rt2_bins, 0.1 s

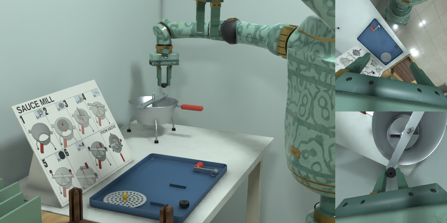R 358 -738 188, -1 0 -100, 100 5 -1, 26. L 410 -35 472, 0 0 -100, 0 100 0, 110. Base. Camera 841 1307 612, -23 -94 -25, -97 23 1

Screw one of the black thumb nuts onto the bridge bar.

0 128 128 126 128 126 126 255 128 128 128 128 128 128 0 128 128 128
